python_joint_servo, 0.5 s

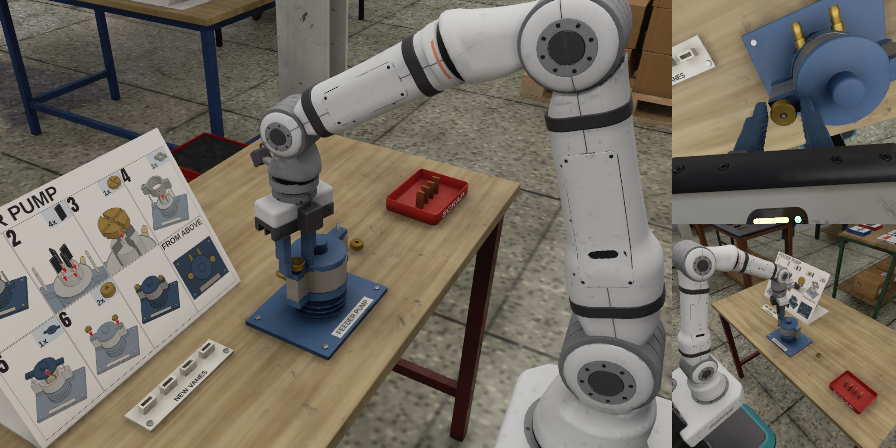R joints 0 12 111 0 57 21, 513 -3 135, 0 0 -100, -36 -93 0, 33. Torso joints 414. Camera 113 694 725, 36 -76 -55, -90 -44 0
arm.servo_j([0.009, 0.211, 1.932, 0.004, 0.996, 0.362])
arm.gripper.move(0.033)
torso.move(0.414)

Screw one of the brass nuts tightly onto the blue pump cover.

arm.servo_j([0.011, 0.210, 1.933, 0.006, 0.998, 0.064])
arm.gripper.move(0.000)
